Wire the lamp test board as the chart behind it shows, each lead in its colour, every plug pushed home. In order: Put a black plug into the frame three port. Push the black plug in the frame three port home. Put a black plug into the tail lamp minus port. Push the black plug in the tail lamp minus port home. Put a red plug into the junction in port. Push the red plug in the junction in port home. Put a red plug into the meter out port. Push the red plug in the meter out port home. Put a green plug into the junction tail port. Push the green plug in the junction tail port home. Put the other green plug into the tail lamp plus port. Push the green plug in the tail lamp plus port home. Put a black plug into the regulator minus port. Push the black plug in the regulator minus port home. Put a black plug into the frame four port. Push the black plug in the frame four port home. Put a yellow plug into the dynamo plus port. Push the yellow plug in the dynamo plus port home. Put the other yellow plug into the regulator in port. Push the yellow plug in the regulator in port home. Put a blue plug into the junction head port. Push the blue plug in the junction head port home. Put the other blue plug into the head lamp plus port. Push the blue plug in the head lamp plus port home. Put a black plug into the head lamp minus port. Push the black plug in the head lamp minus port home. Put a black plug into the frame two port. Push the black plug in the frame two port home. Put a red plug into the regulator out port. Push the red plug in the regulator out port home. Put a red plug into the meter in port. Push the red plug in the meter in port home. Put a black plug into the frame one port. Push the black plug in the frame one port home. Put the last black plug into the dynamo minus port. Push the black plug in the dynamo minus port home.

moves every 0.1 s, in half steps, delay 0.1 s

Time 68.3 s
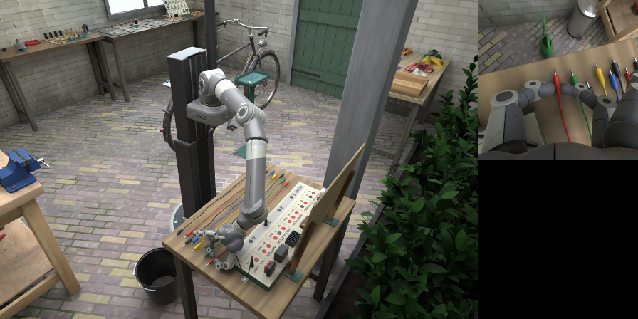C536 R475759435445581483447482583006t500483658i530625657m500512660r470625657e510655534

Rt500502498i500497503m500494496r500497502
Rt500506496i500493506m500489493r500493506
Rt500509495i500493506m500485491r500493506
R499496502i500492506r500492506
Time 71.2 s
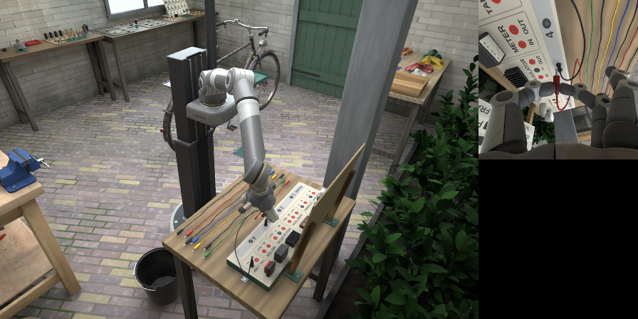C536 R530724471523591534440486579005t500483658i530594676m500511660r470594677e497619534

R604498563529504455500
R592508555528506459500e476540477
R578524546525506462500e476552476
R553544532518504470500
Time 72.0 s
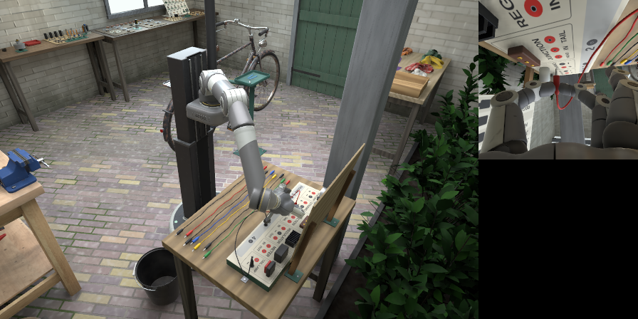C536 R559738488558561554438490578005t500483658i530594676m500511660r470594677e493641527

R500516500501500498500t500507496i500499501m500490494
Rt500505497m500493496r500499500
R499502502
R500500500
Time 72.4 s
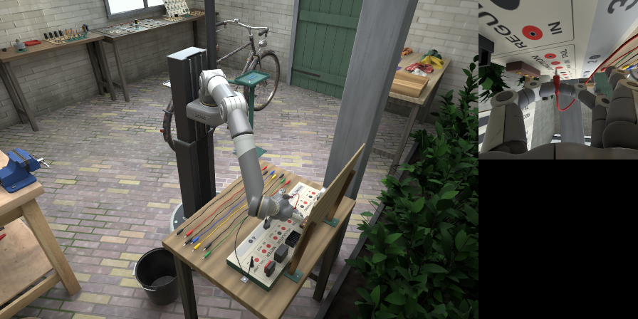C536 R559741488559560554438490578005t500483658i530594676m500511660r470594677e493643527

Ri500501500r500501500
hold
hold
hold
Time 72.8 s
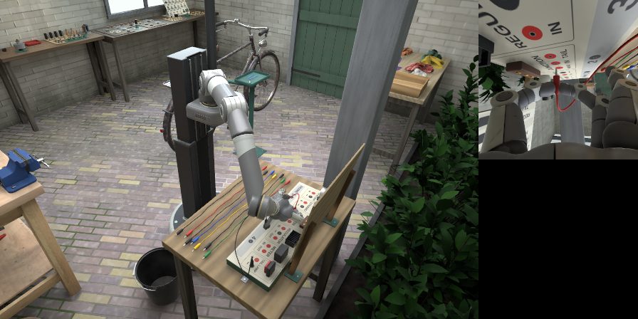C536 R559741488559560554438490578005t500483658i530595677m500511660r470594677e493643527

hold
R499506497504502495500
R497512497507502492500
R495512496m500492496
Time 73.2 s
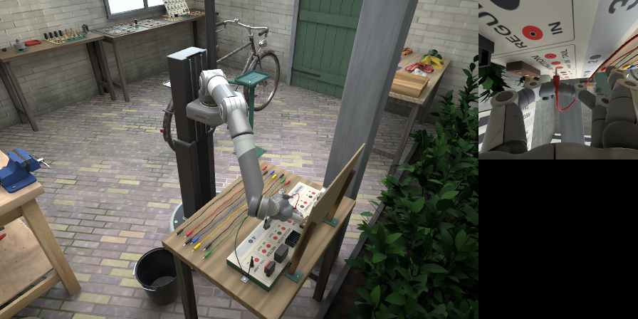C536 R559742487561557555439490578005t500483658i530595677m500511660r470594677e492647526

R498508499m500493496
R502508501
R502510501
R500506500
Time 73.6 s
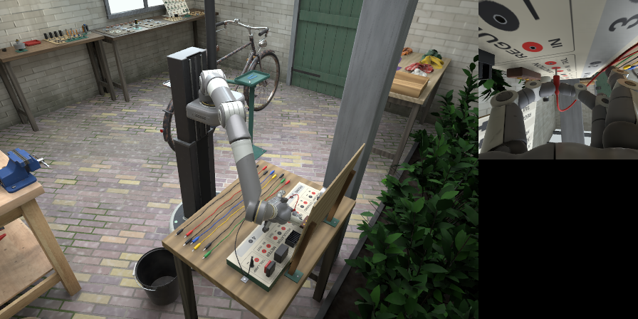C536 R558744487562556555439490578005t500483658i530595677m500511660r470594677e491649526

hold
hold
hold
hold
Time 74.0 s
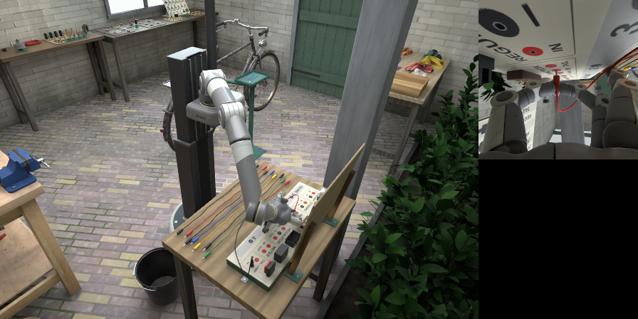C536 R558745487562556555439490578005t500483658i530595677m500511660r470594677e491649526

R498500499504500499500t500506497m500492495r500501499
R498500499507500498500t500507496m500490494
R497500501508500501500
R496502501506500502500
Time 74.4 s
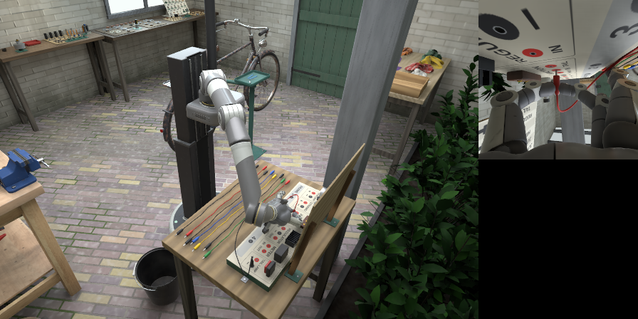C536 R558745487562554557439488578005t500483658i530595677m500511660r470595676e491652526

R497504501504500501500t500508496m500488493
R499506502t500509495m500486491r500499500
R499508502t500510494m500484490
R499506502t500512493m500482488
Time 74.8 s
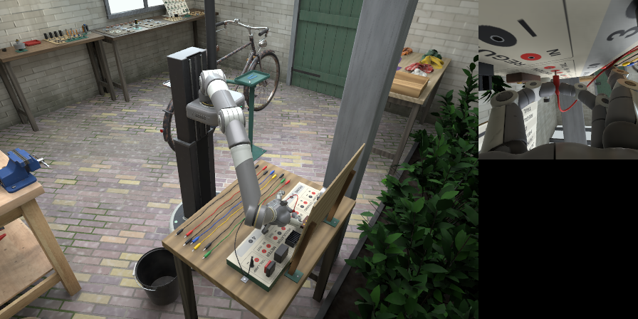C536 R558745487562553558439485578005t500483658i530595677m500511661r470595676e491655526

R499506502t500513492m500480486
R499506502t500514492m500478485
hold
hold
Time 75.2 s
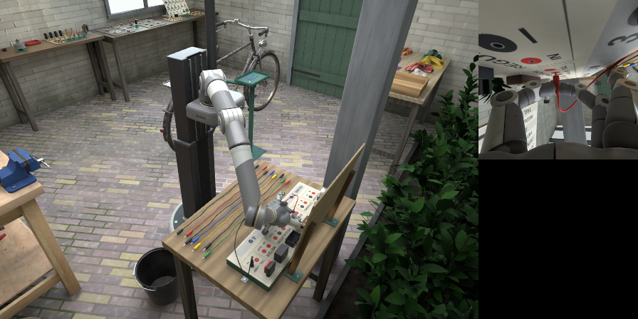C536 R558746487562553558439486578005t500483658i530595677m500511661r470594676e491656526

R499504502
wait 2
Rt500507496m500488493
R499502502500500500500t500499500m500499500
R500500500t500498500m500501500
R500498500497500501500t500497500m500503500
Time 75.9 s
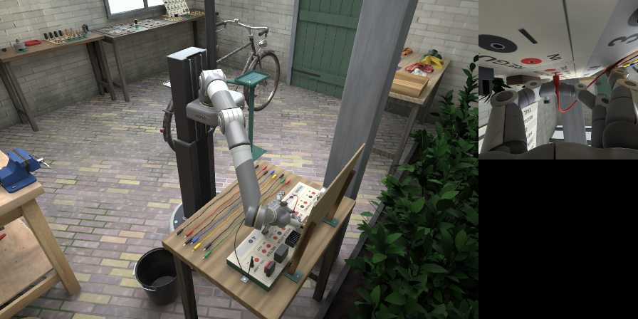C536 R558746487562553558439486578005t500483658i530595677m500511661r470594676e491656526

R502496501488500511500t500496500m500505500
R504494501478498522500t500495500i500508496m500509500r500509496
R504494501474496527500t500497500i500517491m500507500r500519490
R504494501474496527500t500499500i500522486r500518490
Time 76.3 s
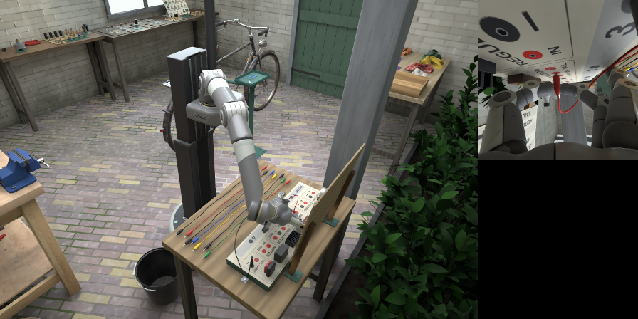C536 R558746487555565552440488579015t500478658i530599675m500517661r470598674e497642528

R502496501474498527500i500519486m500501499r500516490
R503496503472498529500i500511491r500513490
R505496504472496529500i500509493r500511492
R505496504474496529500r500507494
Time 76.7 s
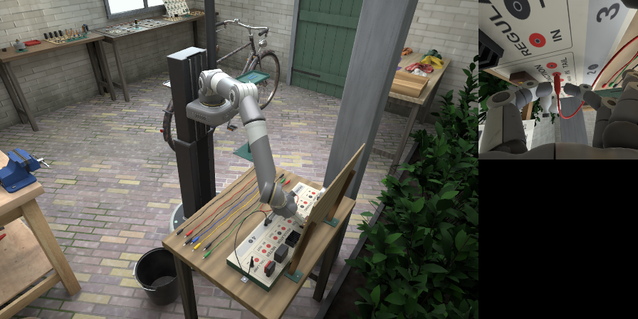C536 R558745487539584538440492580018t500478658i530620661m500519660r470619662e507626536

R503500503474496529500i500503497r500504497
R503500503472496527500i500501499
R505498504472496527500
R505498504474498529500
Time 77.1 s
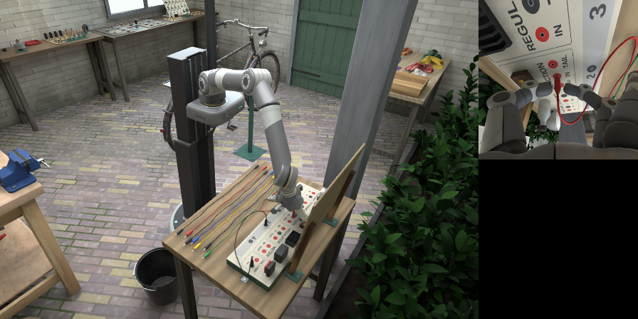C536 R558745487520596520439495579018t500478658i530624657m500519660r470625657e520617547

R505500504474498527500
R505500504477496524500
R503498503484498516500
R502500501493500508500
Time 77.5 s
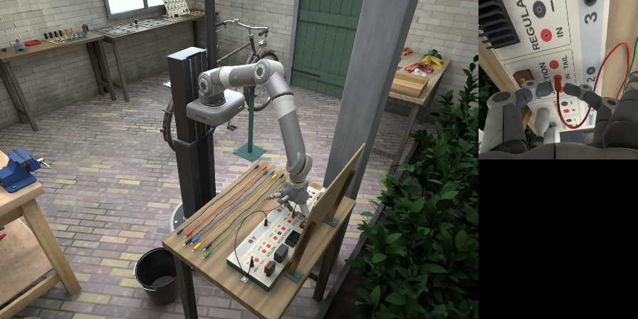C536 R559745487503600505438498579018t500478658i530625657m500519660r470625657e529616557

hold
hold
R499500502
hold
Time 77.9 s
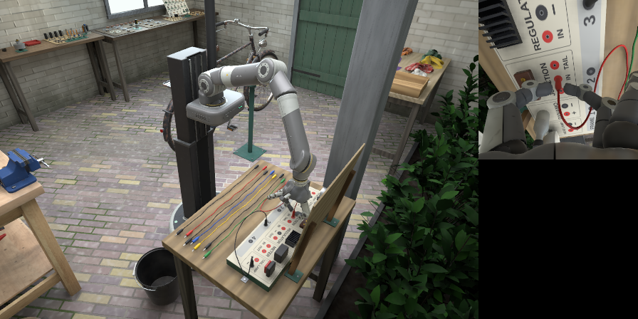C536 R559745487499600502439498579018t500478658i530625657m500519660r470625657e531616559

Rt500504500m500496500
Rt500505500m500495500
hold
Rt500504500m500495500
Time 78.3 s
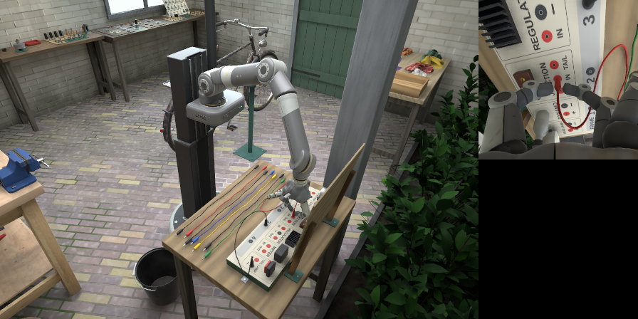C536 R559745487499600502439498579013t500480658i530625657m500517660r470625657e531616559

Rt500503500m500495500
Rt500499500m500499500
Rt500506496i500496503m500489493r500498502
Rt500513491i500493506m500478485r500495505
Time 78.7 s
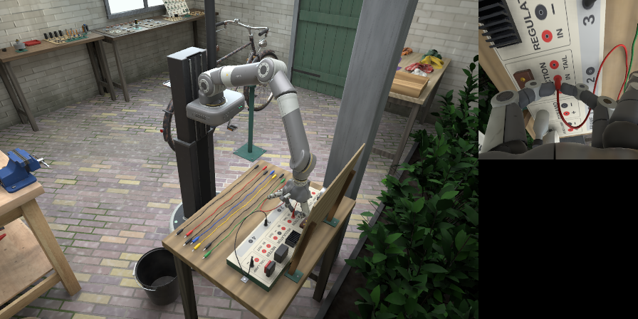C536 R559745487499600502439498579008t500482658i530625657m500514660r470625657e531616559

Rt500519487i500493506m500471478r500491508
Ri500492506m500472480r500491507
R500502500t500520487i500492506m500471479r500492506
R500506500i500492506r500492506
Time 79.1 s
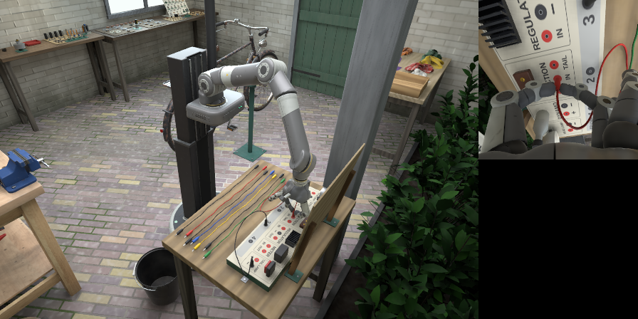C536 R559745487499600502439498579005t500484657i530615665m500512659r470614665e531616559

R500510500i500492505m500470479r500492505
R500516500i500492505r500492505
R499522502i500492505r500495503
R499524502i500492505r500494503e498512493
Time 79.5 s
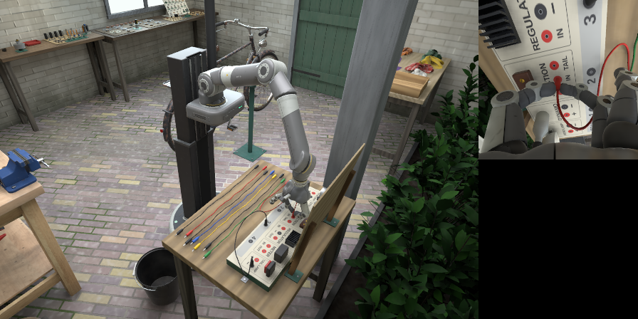C536 R559747487499600502439498579005t500484657i530605671m500513659r470606671e531617559

R497526501t500519488i500492504e498512493
R497528501i500495502r500495503e502514494
Ri500497501r500495502e502514494
Ri500496501
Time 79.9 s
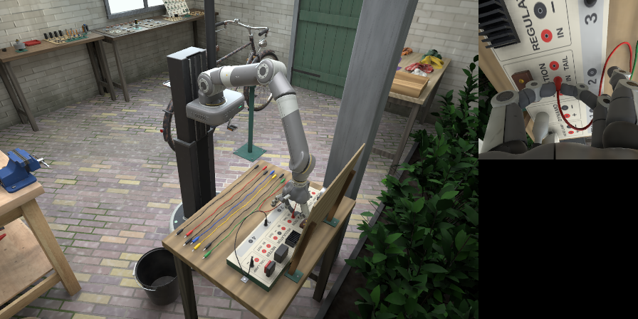C536 R559747487500600501439499579005t500484657i530598675m500513659r470601674e531617558

hold
Rr500497501
hold
Rt500518489i500501500m500470480
R497522501t500513492i500509496m500477486r500507497
R497518501500500500500t500502498i500520489m500493496r500520489
R500508500t500494501i500523486m500505501r500519489
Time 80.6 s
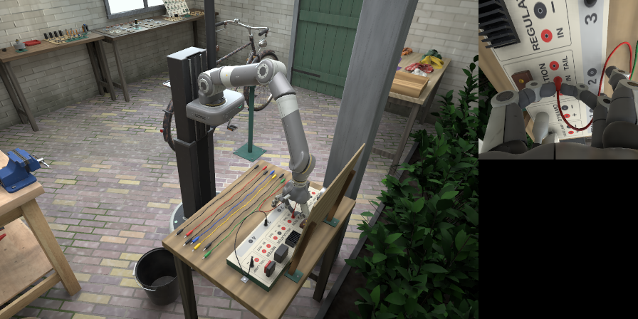C536 R559747487500600501438499579005t500484656i530599674m500513658r470599674e531616559

R499496497t500493502i500519487m500508502r500518488
R487476489t500493502i500514489m500509503r500514489
R476454482
R478432484499500502500t500499500m500501500
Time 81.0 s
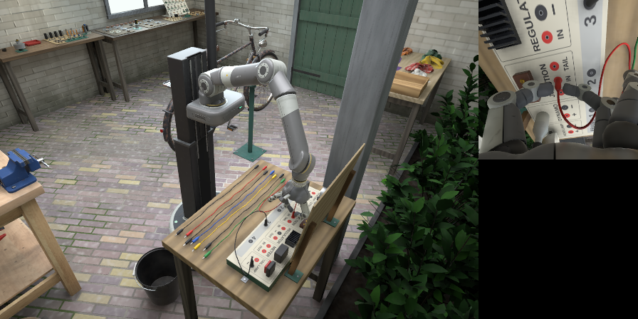C536 R557744486500600501438499579019t500478658i530622659m500520660r470621660e529613559

R489422496496496505500i500502499
R501422536494490511500
R509430576491486516500t500499500m500501500
R515464608488484519500e531442605
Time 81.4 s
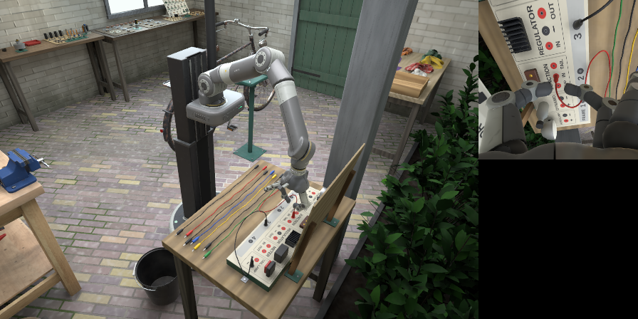C536 R555727489495600497435499576020t500477657i530625656m500520660r470624657e530600571

R519500628487484521500e539462614
R518518634486484523500e545482620
R518520634486484523500e543492626
R519518636486482523500e540502629
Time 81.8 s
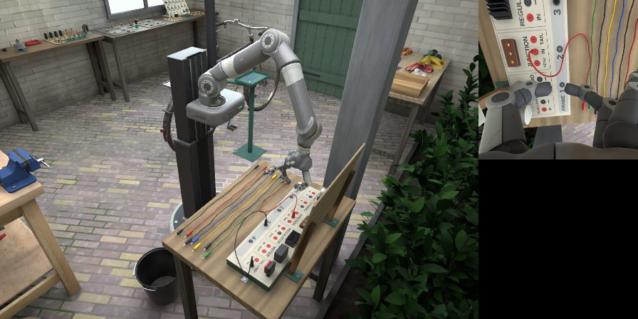C536 R559727516482597485426496567021t500477657i530625657m500522660r470624657e538594596

R518522634486482523500e536512629
R514534618487484521500e535530619
R512548599489486520500e540556618
R509562575491488516500e544580611
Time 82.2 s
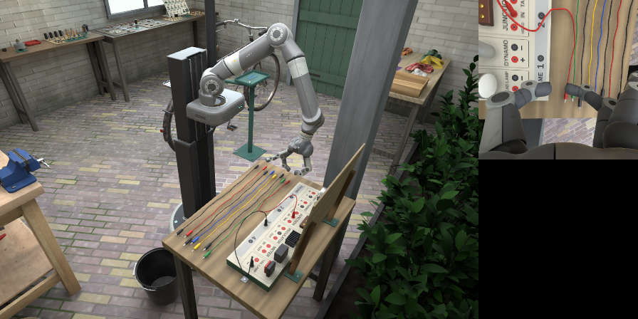C536 R562732543470591472419491558022t500477657i530625657m500522660r470624657e546600623

R507570557492490512500e539594601
R505570542495492509500e530592581
R503560530496494507500e521584566
R503538518497496503500e511556544
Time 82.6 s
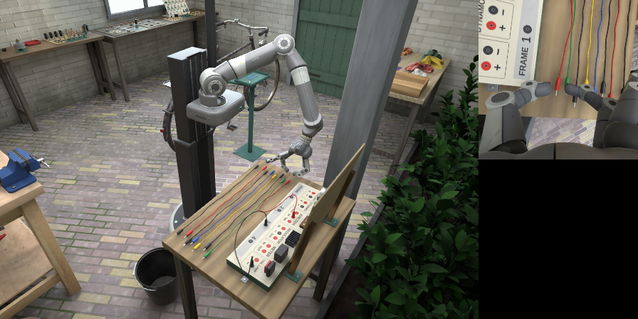C536 R563747555464587465416487553022t500477657i530625657m500522660r470624657e553620642

R501518509499498502500e503528524
hold
hold
hold
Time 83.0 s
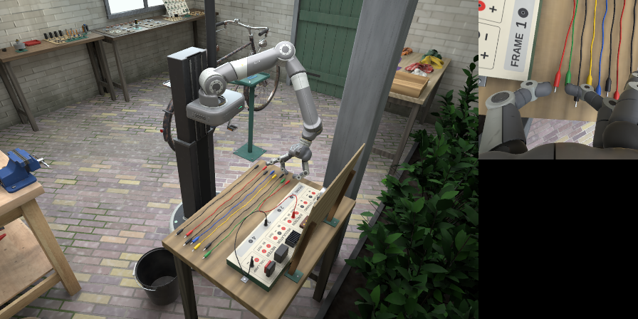C536 R563751557463586464416486552022t500477657i530625657m500522660r470624657e553624645

hold
R498518499e504520508
R496538499e508542515
R496542499e509552518
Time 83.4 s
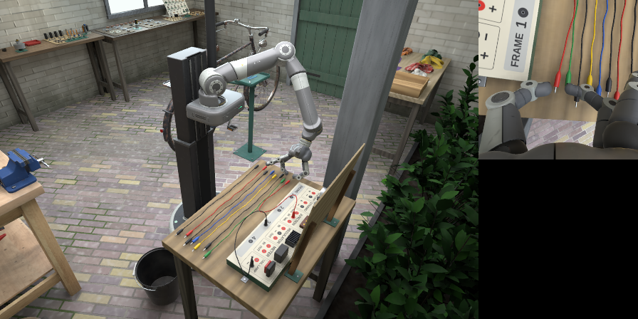C536 R563752557464586464416486552022t500477657i530625657m500522660r470624657e554626645

R498532499t500504500m500496500e505542516
R499518502t500505500m500495500e501522511
R500508500
Rt500504500m500497501
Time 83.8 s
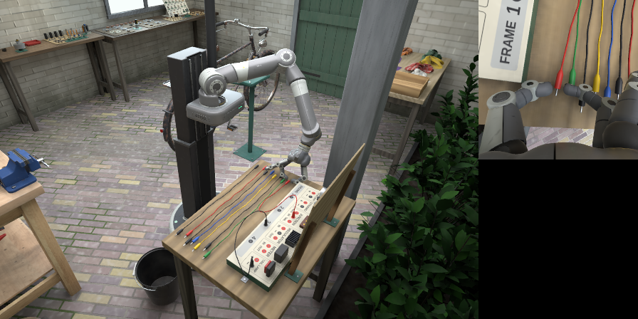C536 R563759557463586464416486552015t500479657i530625657m500518659r470624657e555634648

Rt500503501m500496501
Rm500496501
Rt500503501m500495500
Rt500499500m500499499
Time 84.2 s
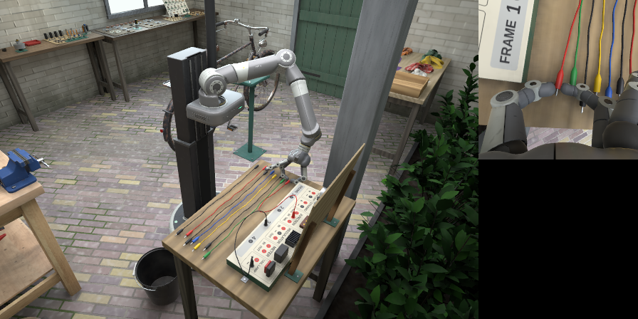C536 R563759556464586464416486552007t500483658i530625657m500514660r470624657e555635648

Rt500501499i500499501m500496497r500498502
Ri500496504m500495497r500494505
R499500502500498500500t500502499i500494505r500493506
R501492503502492507500i500494505r500493505
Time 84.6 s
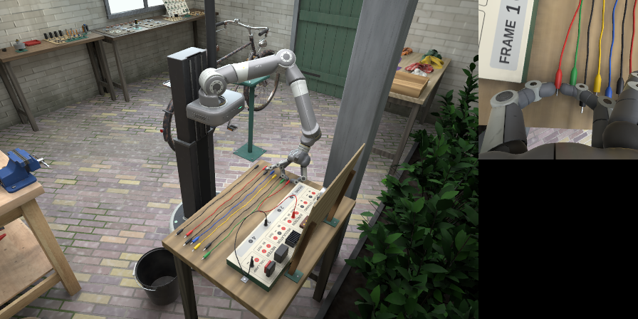C536 R563759556464586464416486552006t500483657i530623659m500513659r470621660e555635648

R504486508506484513500t500503499i500495504m500495498r500493505
R513486517508482515500t500504499i500492506m500495498r500492506
R520494528506484514500t500505498i500492506m500494497r500492505
R524504535505488512500i500492506m500493497r500492505
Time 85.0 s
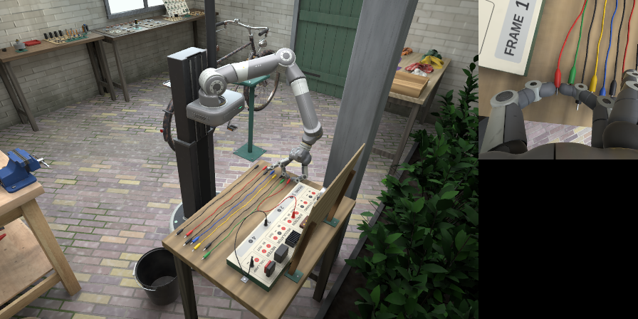C536 R565757559460584463412476541005t500483658i530615665m500512660r470612667e554634650

R522512535504492508500t500504498m500494498r500495503
R515510519503494503500t500501499i500501499m500498499r500502499
R504504506t500499500i500505496m500501500r500505497
Rt500497500i500505496m500502499r500505497
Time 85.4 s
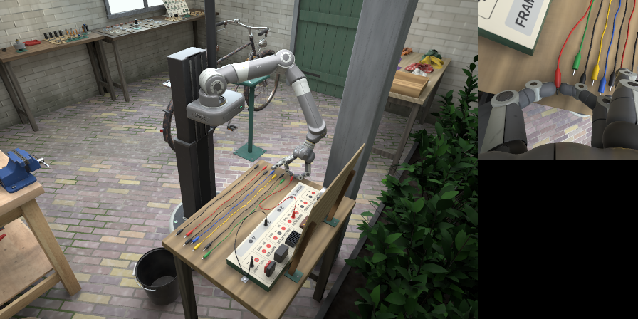C536 R569758565458583462411471535005t500484658i530610669m500512660r470608669e554636652

Rt500496500m500504499
Rt500494501m500505500
Rt500491501i500505496m500507500r500507495
R500502500t500491502i500508494m500506501r500509493
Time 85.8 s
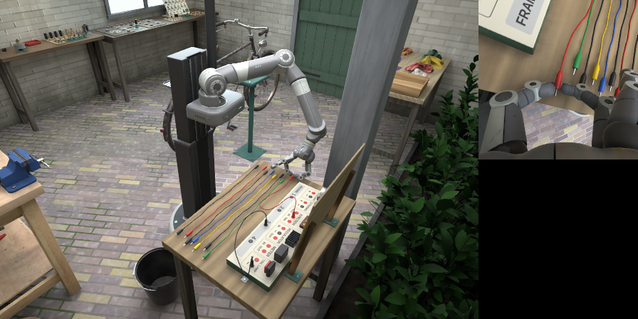C536 R569758565459583463411471535010t500482657i530614665m500515659r470612667e554636652

Rt500491501i500508494r500510492
Ri500506495r500507494
Rt500494501
Rt500495502r500503498
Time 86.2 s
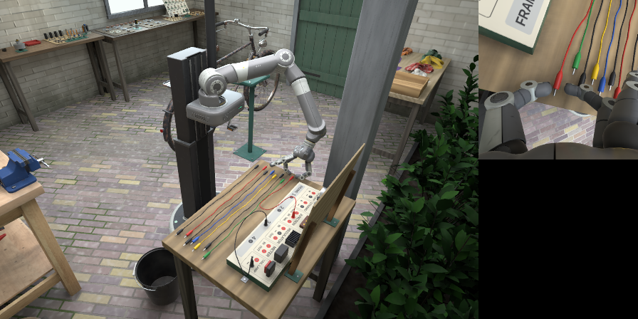C536 R569758565459583463411472535022t500476657i530623659m500521660r470622659e554636652

Ri500502498
R501504498t500496503i500503497
R501500498
R499486497
R497470495506502500500t500497502m500501500
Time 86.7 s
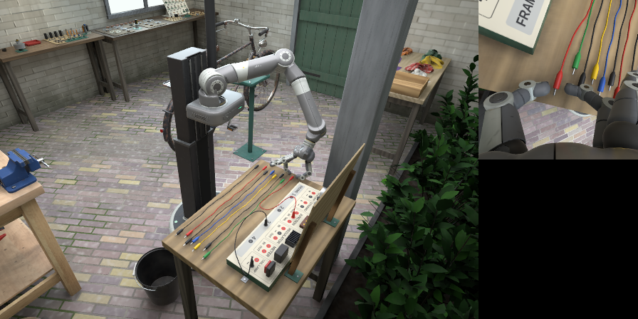C536 R569756565459583463411472535025t500472659i530622659m500521660r470625657e554634652

R497470495519506494500t500502500i500504496
R494484492532510485500t500504499
R495490490540512479500
R495490488545512477500
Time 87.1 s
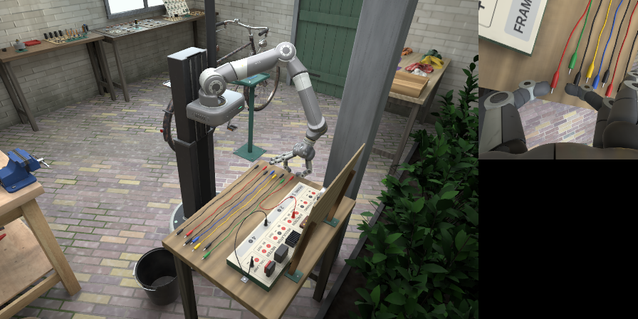C536 R568752564466592483410473535024t500474659i530622659m500522660r470625657e554620636

R495488490548514476500
R493490489548514476500
R495492490548512476500
R495494490548512476500
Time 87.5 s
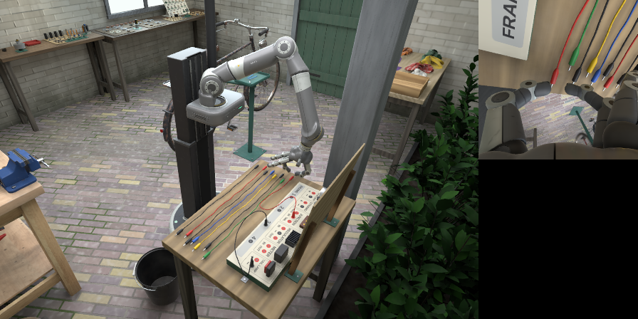C536 R567750563483597520409477534023t500475658i530622659m500522660r470625657e549608606

R495496490548514476500
R495500490545514477500
R496504492538510481500
R497504495530508485500
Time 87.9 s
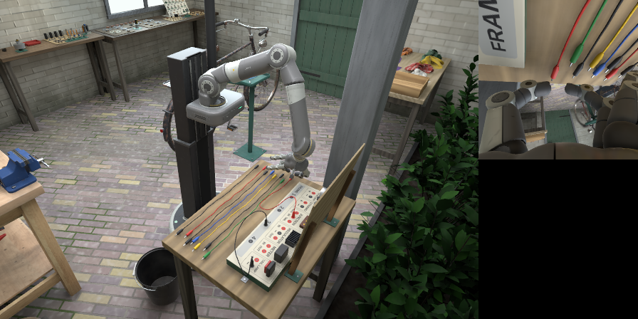C536 R567750562501587550409481536023t500475658i530622659m500522660r470625657e542610580

R498504499520506490500
hold
hold
hold
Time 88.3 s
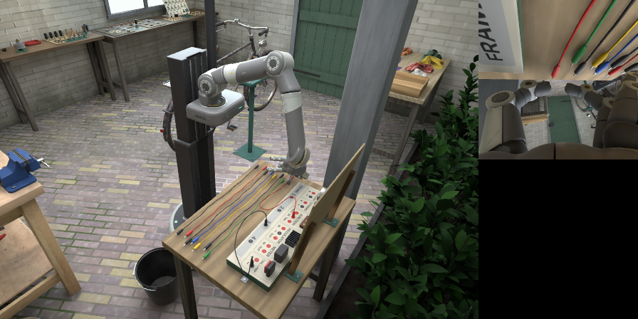C536 R567750562507582557409482536023t500475658i530622659m500522660r470625657e540612574

hold
R499520502502498501500
R499540504
R501544504
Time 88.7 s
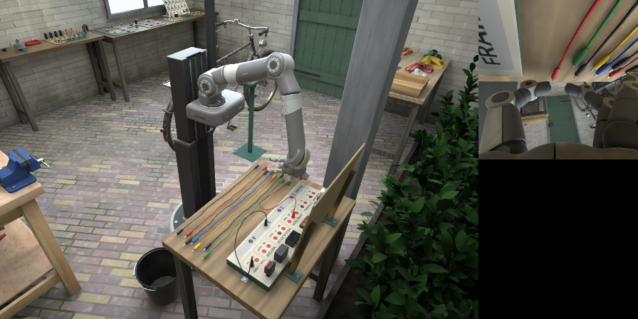C536 R567754562506581558408481535023t500475658i530622659m500522660r470625657e541616573

R499534502
R500518500
hold
Rt500503501i500503498m500495500
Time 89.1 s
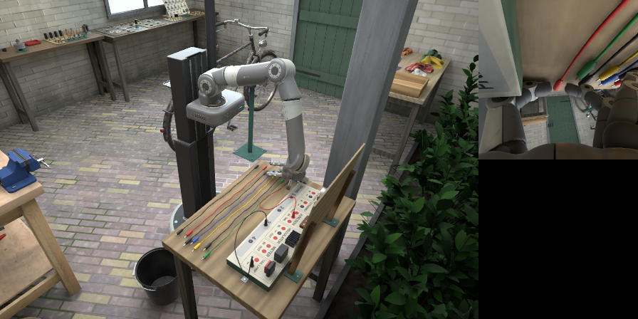C536 R567759562506581558408482535022t500477657i530622659m500522660r470625657e542619572

hold
Rt500503501m500495500
Rt500503501m500495500
Rt500503501m500495500
